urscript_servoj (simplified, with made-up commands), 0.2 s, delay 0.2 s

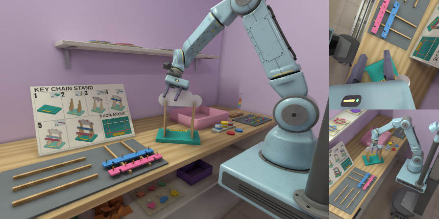R joints -11 23 0 110 25 69 17, 478 202 1030, -16 58 -80, 82 53 22, 41. Torso joints 508. Base. Camera -100 691 1151, 74 -62 -24, -64 -77 3
servoj([-0.1966, 0.4068, 0.0026, 1.9185, 0.4432, 1.2059, 0.3006])
rq_move(111)
set_torso([0.508])
set_base([0.000, 0.000, 0.0000])

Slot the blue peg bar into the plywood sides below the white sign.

servoj([-0.6203, 0.5341, -0.1626, 1.8788, 0.4281, 0.8256, 1.0073])
set_base([0.000, 0.000, -0.0001])
